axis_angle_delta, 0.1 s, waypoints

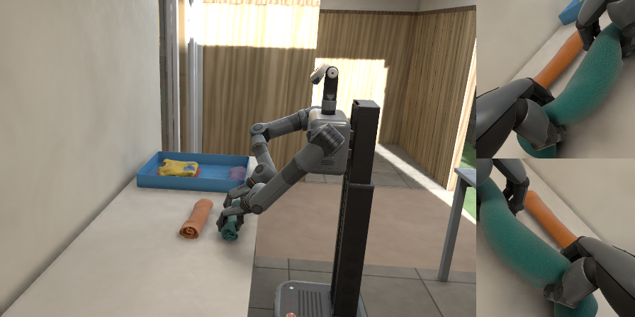R 432 201 825, 12 0 -99, 96 26 12, 21, tips 17 27 124, 25 65 125, 6 64 125, -14 61 121. L 425 369 824, 11 0 -99, -96 27 -11, 21, tips 17 -30 123, 25 -68 125, 6 -68 124, -14 -64 121. Base. Camera 215 1862 1605, 12 -95 -30, -99 -13 3

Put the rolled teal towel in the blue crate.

right position: 0.1 0.0 0.3; rotation: -0.03 -0.99 -0.12 2.4; gripper: 1.8; thumb: -0.1 0.3 0.0; index: 0.0 -0.1 0.0; middle: 0.0 -0.1 0.0; ring: 0.0 0.2 0.0
left position: 0.0 0.0 0.2; rotation: -0.06 -0.98 -0.17 2.4; gripper: 0.6; thumb: 0.0 -0.8 -0.2; index: -0.1 0.7 -0.1; middle: 0.0 0.2 -0.1; ring: 0.0 0.0 0.0
base: 0.0 0.0 0.0
